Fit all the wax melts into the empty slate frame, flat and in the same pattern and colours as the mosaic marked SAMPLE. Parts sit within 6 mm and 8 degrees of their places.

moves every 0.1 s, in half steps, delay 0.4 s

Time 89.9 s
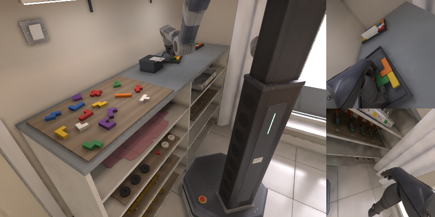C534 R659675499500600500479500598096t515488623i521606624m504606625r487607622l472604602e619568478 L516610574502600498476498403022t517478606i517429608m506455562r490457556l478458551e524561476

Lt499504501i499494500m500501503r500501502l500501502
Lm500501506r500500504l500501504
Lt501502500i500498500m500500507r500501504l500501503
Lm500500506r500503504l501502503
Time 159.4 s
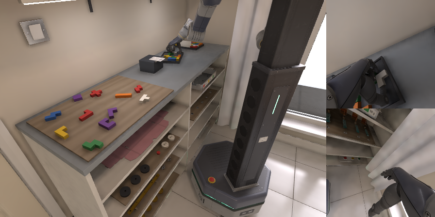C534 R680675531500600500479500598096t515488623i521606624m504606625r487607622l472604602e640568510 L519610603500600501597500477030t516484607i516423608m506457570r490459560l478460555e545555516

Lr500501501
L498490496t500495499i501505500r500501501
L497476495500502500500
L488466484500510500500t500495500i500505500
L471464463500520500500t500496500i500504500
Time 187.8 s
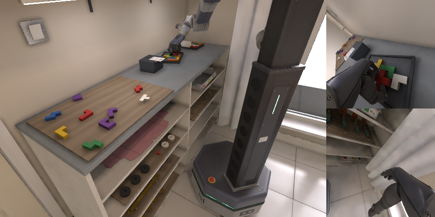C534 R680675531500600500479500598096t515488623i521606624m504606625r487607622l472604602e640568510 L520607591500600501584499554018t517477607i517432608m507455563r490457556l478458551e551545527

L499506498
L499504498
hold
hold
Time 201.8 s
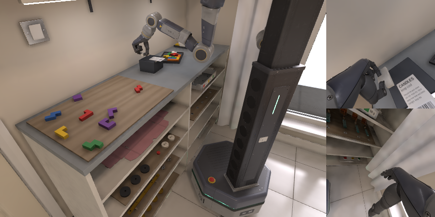C534 R680675531500600500479500598096t515488623i521606624m504606625r487607622l472604602e640568510 L466588527501600501585500448007t518469607i519439609m507455562r490458556l478458551e549571482

L532498551502538499500
L534498548502538499500
L535498545502538499500
L534500543500538500500
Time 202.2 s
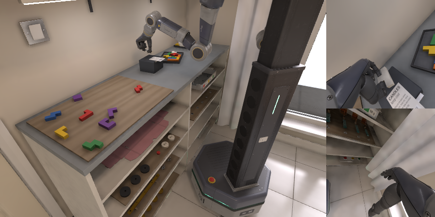C534 R680675531500600500479500598096t515488623i521606624m504606625r487607622l472604602e640568510 L472587541501600501567500425007t518469607i518439608m507455562r490457556l478458551e547570486

L535500541500536500500
L535502536500536500500
L536506533502538499500
L537512531502538499500
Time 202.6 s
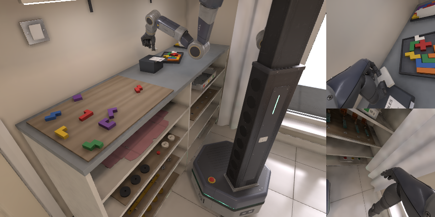C534 R680675531500600500479500598096t515488623i521606624m504606625r487607622l472604602e640568510 L480588554502600501539500408007t518469607i518439608m507455562r490457556l478458551e544569490

L537522531500536500500
L535534527500536500500
L528550520502530499500
L522560514502522499500
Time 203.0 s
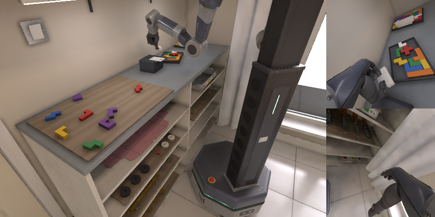C534 R680675531500600500479500598096t515488623i521606624m504606625r487607622l472604602e640568510 L488589563502600500510500401007t518469607i518439608m507455562r490457556l478458551e542567493

L517550507499516498500
L511532504500510500500
hold
L502502499500502500500
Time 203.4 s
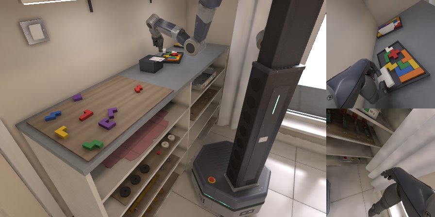C534 R680675531500600500479500598096t515488623i521606624m504606625r487607622l472604602e640568510 L495597569502600500484500401007t518469607i518439608m507455562r490457556l478458551e541566495

hold
L501498497
hold
hold
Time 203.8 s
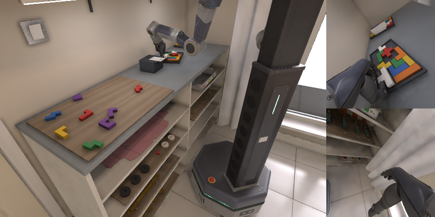C534 R680675531500600500479500598096t515488623i521606624m504606625r487607622l472604602e640568510 L498605571503600499476500403007t518469607i518439608m507455562r490457556l478458551e541567495

hold
L501498497
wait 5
L502502499501504497500
L502504499501508497500
L499504498
hold
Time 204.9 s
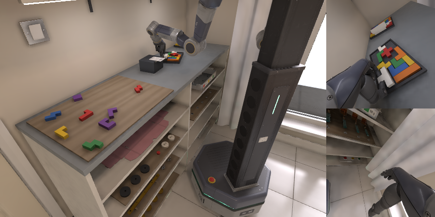C534 R680675531500600500479500598096t515488623i521606624m504606625r487607622l472604602e640568510 L498605571503600499475500403007t518469607i518439608m507455562r490457556l478458551e541566495

L501500497
hold
hold
hold
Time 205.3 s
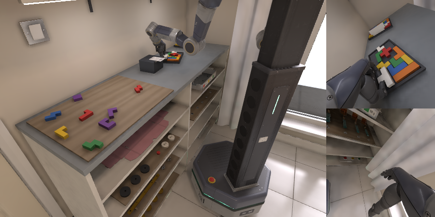C534 R680675531500600500479500598096t515488623i521606624m504606625r487607622l472604602e640568510 L498606571504600499471501404007t519469607i518439608m507455562r490457556l478458551e540566495

Lt499494497i502509494
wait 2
L500500500
L500504500
L500506500
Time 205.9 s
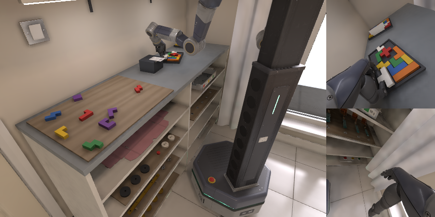C534 R680675531500600500479500598096t515488623i521606624m504606625r487607622l472604602e640568510 L498606571504600499472501404007t518469607i518439608m507455562r490457556l478458551e540566495

L502508499
L504508498
L506508499
L506508499
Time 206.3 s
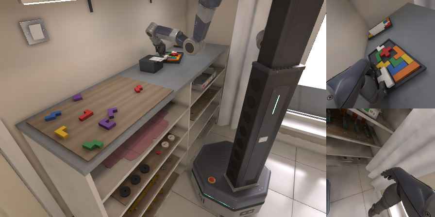C534 R680675531500600500479500598096t515488623i521606624m504606625r487607622l472604602e640568510 L497607571504600499472501404007t518469607i518439608m507455562r490457556l478458551e540566495

L504508498
L501508497
hold
L501502497
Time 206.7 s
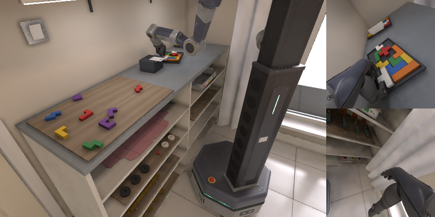C534 R680675531500600500479500598096t515488623i521606624m504606625r487607622l472604602e640568510 L498609571504600499472501404007t518469607i518439608m507455562r490457556l478458551e540566495

hold
hold
hold
hold
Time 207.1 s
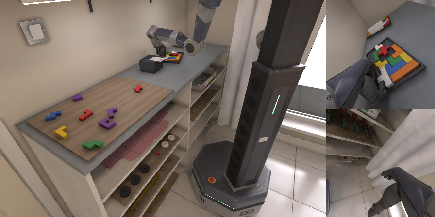C534 R680675531500600500479500598096t515488623i521606624m504606625r487607622l472604602e640568510 L498610571504600499472501404007t518469607i518439608m507455562r490457556l478458551e540566495

hold
Lt500497499i501505497
Lt501500500i500501500
Lt500502500i500499500
Lt500503500i500497500
Lt500505501i500496499
Lt499504500i499494499m500501503r500501502l500501501
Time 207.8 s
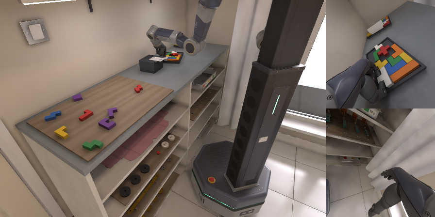C534 R680675531500600500479500598096t515488623i521606624m504606625r487607622l472604602e640568510 L498610571504600499472500404007t518469607i518439608m507455562r490457556l478458551e540566495

L500498500500500500500i499496500m500501506r500500504l501502505
Lr500501504l500501503
Lm500500506r500503504l501502505
L501498497m500500506r500503504l500500503
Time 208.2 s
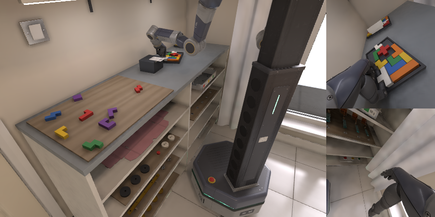C534 R680675531500600500479500598096t515488623i521606624m504606625r487607622l472604602e640568510 L498610571504600499472500404012t518472607i518436608m507455562r490457556l478458551e540566495

Lm500501505r500502504
Lr500500502l500500502
Lr500500502
L502494499501500502500
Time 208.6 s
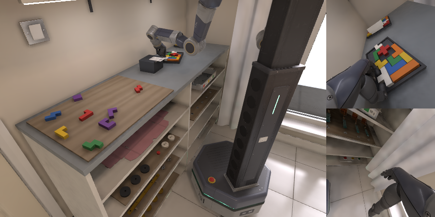C534 R680675531500600500479500598096t515488623i521606624m504606625r487607622l472604602e640568510 L498610571504600499472500404016t517474606i517432608m507456569r490459561l478460555e540566495

L502484499501500506500r500499502l501500501
L504480498502502508500
L504480498l501501501
L509486496
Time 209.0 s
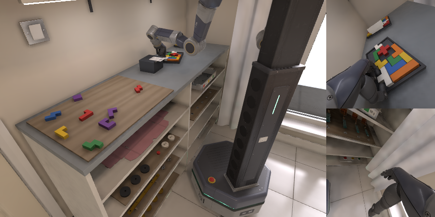C534 R680675531500600500479500598096t515488623i521606624m504606625r487607622l472604602e640568510 L498610571504600499472500404015t517474606i517432608m507457574r490461565l478460558e540566495

L522494494
L525500492
L519504493
L512506497
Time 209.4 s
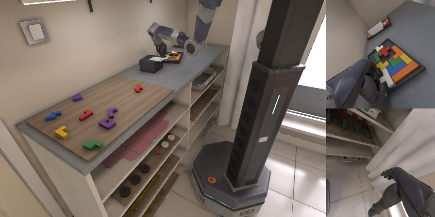C534 R680675531500600500479500598096t515488623i521606624m504606625r487607622l472604602e640568510 L499606571500600500471500404015t517474606i517432608m507457574r490460566l479461560e541567494

L505506497
L501506497
L499506498
hold
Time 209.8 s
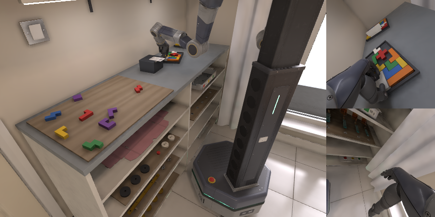C534 R680675531500600500479500598096t515488623i521606624m504606625r487607622l472604602e640568510 L503607570500600500471500404015t517474606i517432608m507457574r490460566l479461560e544568492

hold
L499498498
L497494499
L491488500
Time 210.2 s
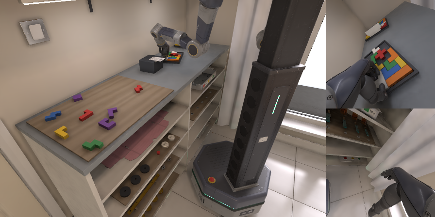C534 R680675531500600500479500598096t515488623i521606624m504606625r487607622l472604602e640568510 L503608570500600500471500404015t517474606i517432607m507457574r490460566l479461560e544568491

L481486502
L482490504
hold
L499498498
hold
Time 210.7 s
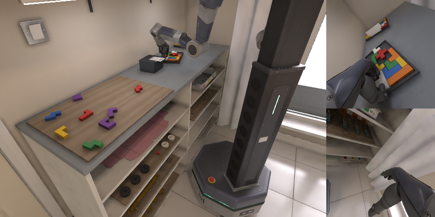C534 R680675531500600500479500598096t515488623i521606624m504606625r487607622l472604602e640568510 L502607570500600500471500404015t517474606i517432608m507457574r490460566l479461560e543568492

hold
hold
hold
hold
L498498510500492500500t500495500i500505500
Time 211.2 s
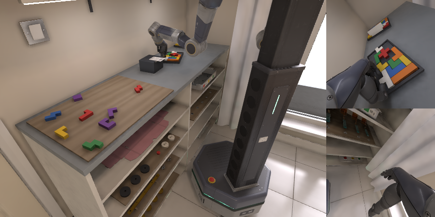C534 R680675531500600500479500598096t515488623i521606624m504606625r487607622l472604602e640568510 L500606571500600500471500404015t517474606i517432608m507457574r490460566l479461560e542567493

L493496523500488500500
L489496541500492500500i500505500
L486498554i501505500
L488500553t500499500i500505500
L493500546t500498500i500505500
L499502530t500497500i500505500
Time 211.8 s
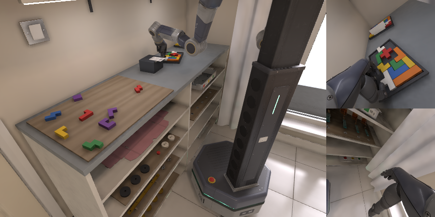C534 R680675531500600500479500598096t515488623i521606624m504606625r487607622l472604602e640568510 L499606573500600500475500403010t517471607i517435608m507457574r490460566l479461560e541567495

L501506511t501496500i501505500
L501510502i501506500
L502512499t500497500i501505500
L501512497t499497500
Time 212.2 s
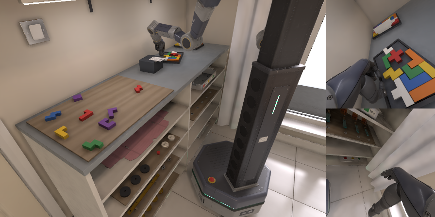C534 R680675532500600500479500598096t515488623i521606624m504606625r487607622l472604602e640568510 L496606584501600500477500403006t517469607i518440608m507457574r490460566l479461560e537562503

L501512497t500497500i500502499
L504508498t500496499
L505504497t500495500
L506500499t500495500
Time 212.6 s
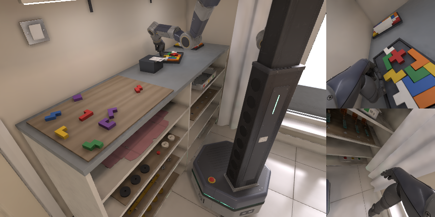C534 R680675531500600500479500598096t515488623i521606624m504606625r487607622l472604602e640568510 L496609587500600500477500403000t518465607i519447608m507457574r490460566l479461560e536561504

L506498499t500500499
L508498498t501498498i501503498m500500499r500500498l500500498
L509498500m500500497r500500497
Lr500500497l500500497
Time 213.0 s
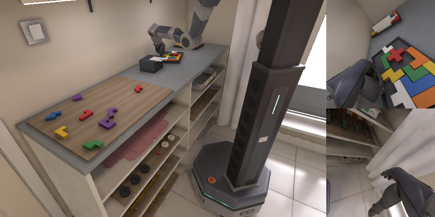C534 R680675531500600500479500598096t515488623i521606624m504606625r487607622l472604602e640568510 L497611587500600500477500403000t517461607i519449608m507457574r490460566l479461560e537561504

Lm500500497r500500497
L497498499t500498499m500500497l500499498
L495494498r500499498
L495488498l500499499
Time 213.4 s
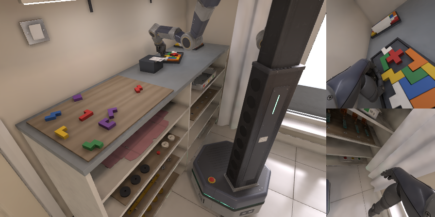C534 R680675531500600500479500598096t515488623i521606624m504606625r487607622l472604602e640568510 L498611587500600500477500403000t518460606i520449608m507457573r490460565l479461558e537562503

L497482499r500499499
L502478499
L504480498
L502488499
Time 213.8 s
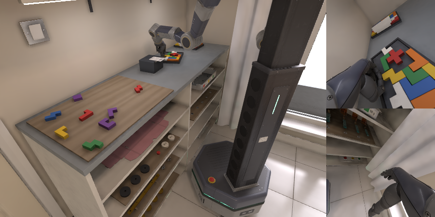C534 R680675531500600500479500598096t515488623i521606624m504606625r487607622l472604602e640568510 L498610587500600500477500403000t517460606i520449607m507457569r490460562l478460556e537561504

hold
L501498497i500502499
hold
hold
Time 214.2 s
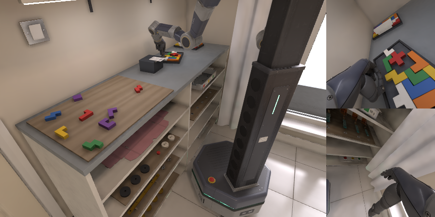C534 R680675531500600500479500598096t515488623i521606624m504606625r487607622l472604602e640568510 L497606587500600500477500403000t517460606i520449607m507457568r490459561l478460555e537561504

hold
Lt500499499
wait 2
L505498497500504500500t500500499i500500499
L510496497500506500500t500505500i499493500m500500502r500500502l500500501
L512496497500504500500t500511500i498485500m499499504l501501503
L514498497t500513502i498484501l501501504
L514500497m500500502r500500502
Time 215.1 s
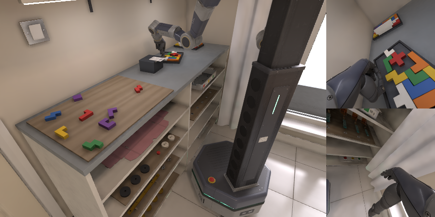C534 R680675531500600500479500598096t515488623i521606624m504606625r487607622l472604602e640568510 L497606587500600500477500403000t517461606i519449607m507457568r490459561l478460555e537561504

L512502497t500504500m500500502r500500502
L507502497m500500502l500500501
L505502497m500500502r500501501
L504504498i500501500r500501501
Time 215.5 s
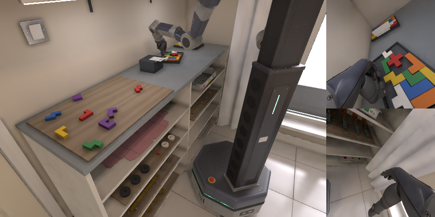C534 R680675531500600500479500598096t515488623i521606624m504606625r487607622l472604602e640568510 L500606587500600500474500404009t517470606i518436608m506456572r490459563l479461558e537562504

L501506497
L499508498
L499508498
L501506497
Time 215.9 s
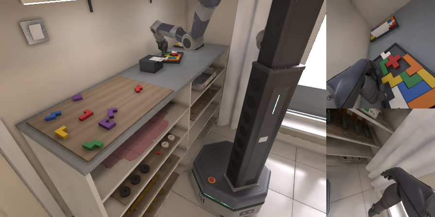C534 R680675531500600500479500598096t515488623i521606624m504606625r487607622l472604602e640568510 L501606587500600500474500404016t517474606i517431608m506456574r490459565l479461560e539562503

L501506497
L502504499
L502502499
hold
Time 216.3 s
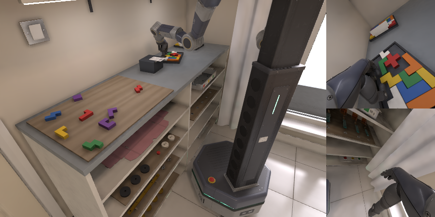C534 R680675531500600500479500598096t515488623i521606624m504606625r487607622l472604602e640568510 L501608587500600500474500404015t517474606i517432608m506456574r490460566l479461560e538562503

L501500497
hold
hold
L501500497t500496500i500505500
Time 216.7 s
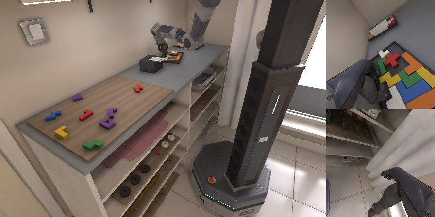C534 R680675531500600500479500598096t515488623i521606624m504606625r487607622l472604602e640568510 L502610587500600500474500404015t517474606i517432608m506456574r490460566l479461560e539563503

L500500496t500495500
Li501505500
Li501506500
Lt500498500
Lt500502500i500501499
Lt500498498i500503497m500500498r500500499l500500499
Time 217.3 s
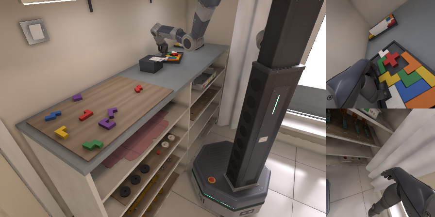C534 R680675531500600500479500598096t515488623i521606624m504606625r487607622l472604602e640568510 L501610586500600500474500404009t517471606i518436608m506456574r490460566l479461560e539563502

Lt501495497i501506496m500500497r500500497l500500497
Lt501493497m500500497l501500497
Lt501493497i502508497m500500497r500500497
Lm500500497r500500497l501499497
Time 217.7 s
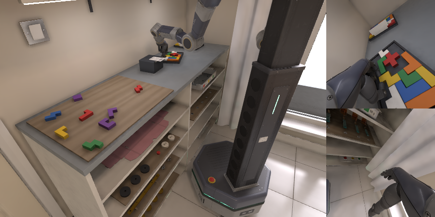C534 R680675531500600500479500598096t515488623i521606624m504606625r487607622l472604602e640568510 L501610586500600500474500404008t517471607i518439608m506456574r490460566l479461560e539563502

Li501509496m500500497
Lm500500497r500500497l500500498
Lm500500497r500500497l500500498
hold
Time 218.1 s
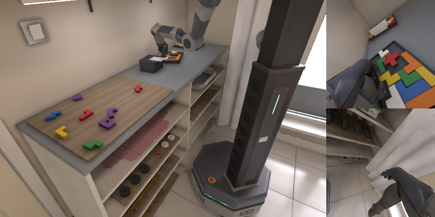C534 R680675531500600500479500598096t515488623i521606624m504606625r487607622l472604602e640568510 L501610586500600500474500404006t518469606i519439608m506456570r490460562l479461557e539563502

Lm500500497r500499498l500499498
L497500499
L496500500500498500500
L495500498500496500500m500499498r499499499l500499499
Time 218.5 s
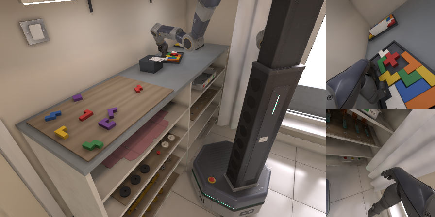C534 R680675531500600500479500598096t515488623i521606624m504606625r487607622l472604602e640568510 L501610586500600500474500404006t518469606i518439608m506456567r491460559l479460554e539563502

L496500497500496500500
L497500499
Lt499494497r500498499
hold
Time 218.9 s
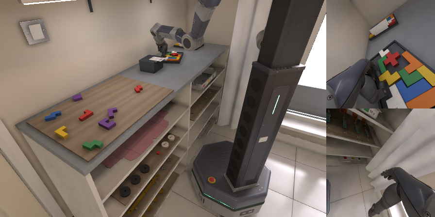C534 R680675531500600500479500598096t515488623i521606624m504606625r487607622l472604602e640568510 L501610586500600500475500403006t519469606i518439608m506456564r491459557l479459552e538562503

hold
Lt500497498i501505498r499500500
Lt501500500i500501500r500501500
Lt500502500i500499500
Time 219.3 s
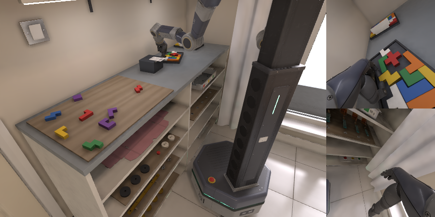C534 R680675531500600500479500598096t515488623i521606624m504606625r487607622l472604602e640568510 L500610586500600499476500403007t519469606i518439608m506455563r490457556l478458551e538562503

Lt500503500i500497500
Lt500505501i500496499
L501498497t499504500i499496500
Lt499502500i499496500m500501504r500501503l500501502
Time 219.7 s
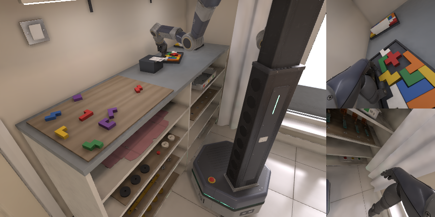C534 R680675531500600500479500598096t515488623i521606624m504606625r487607622l472604602e640568510 L500610587500600499476500403007t519469606i518439609m506455563r490458556l478458551e538562503

Li500498500m500502507r500501504l501503503
Lt499499500m500502507r500501508l501502505
Lm500500506r500501506l500501503
Lm500499505l500500502
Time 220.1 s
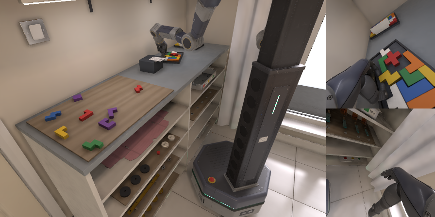C534 R680675531500600500479500598096t515488623i521606624m504606625r487607622l472604602e640568510 L500610586501600499476500403014t519473607i518435608m506455563r490458556l478458551e538562503

Lr500500502l500500502
Lr500500502
L504498498
L508500498l500500502
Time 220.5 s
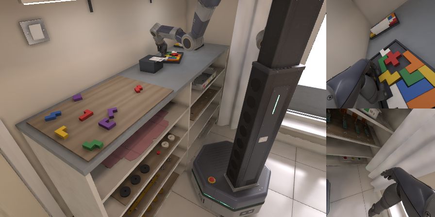C534 R680675531500600500479500598096t515488623i521606624m504606625r487607622l472604602e640568510 L500610586501600499476500403013t517473607i518433608m506457571r490460564l478461556e538562503

L508500498
L505498497
hold
hold
hold
